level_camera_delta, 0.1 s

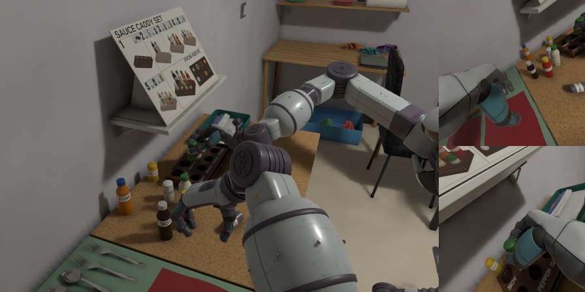R -96 642 1017, -89 42 -17, -19 0 98, 30, tips 22 33 153, 30 82 154, 6 83 154. L -28 556 522, 0 100 0, 94 0 -35, 61, tips 21 -17 153, 30 -99 155, 6 -99 155. Base. Camera 768, 0 53 85, 100 0 0

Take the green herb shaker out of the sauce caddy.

R536501479501503498485t502517496i500489497m500494498 L500500500t500500500i500500500 B500500500
